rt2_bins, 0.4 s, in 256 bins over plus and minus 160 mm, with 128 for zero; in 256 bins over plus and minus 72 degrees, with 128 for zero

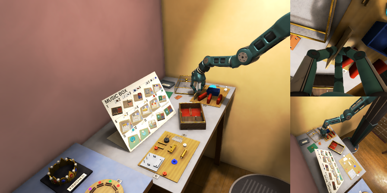R 608 -108 39, 0 0 -100, -99 -17 0, 3, tips 0 -13 153, 7 4 153, -7 4 152. Base. Camera -16 1024 734, 63 -61 -48, -73 -67 -10

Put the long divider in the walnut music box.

0 128 128 131 128 128 128 225 128 136 122 120 122 120 136 123 121 128 128 128
